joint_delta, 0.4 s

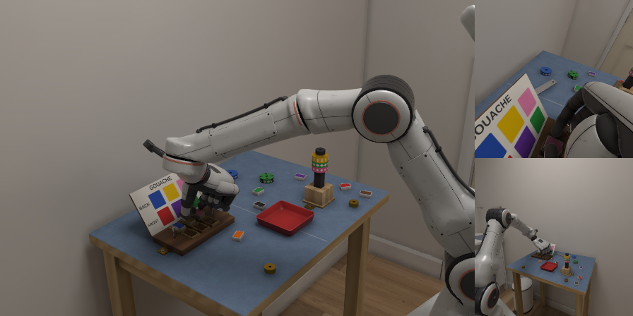R joints -33 27 88 -68 82 112, 684 214 31, 33 7 -94, 21 -98 0, 6, tips 25 46 155, 26 82 157, 9 64 89, -14 61 80, -31 59 72. Torso joints 340. Camera -340 874 739, 72 -56 -42, -62 -78 -3

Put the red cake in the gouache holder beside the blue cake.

R500483484494529464516t499489500i498514500m500497511r500499505l501497506
